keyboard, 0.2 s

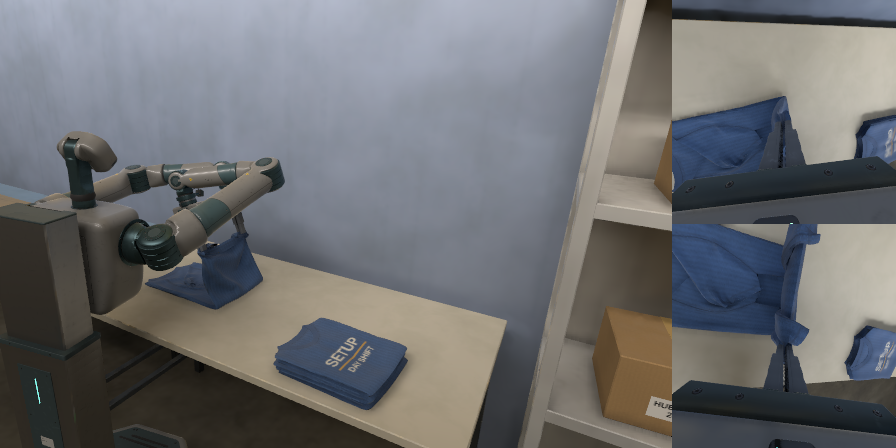R -468 637 1542, 28 95 -15, 85 -32 -41, 4. L -363 637 1744, 29 94 -15, 85 -33 -42, 5. Base. Camera 1664, 1 32 95, 100 -5 0

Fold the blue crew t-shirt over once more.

R> d6 s2 x1 L> d6 s3 x1 B -1 5 0.4
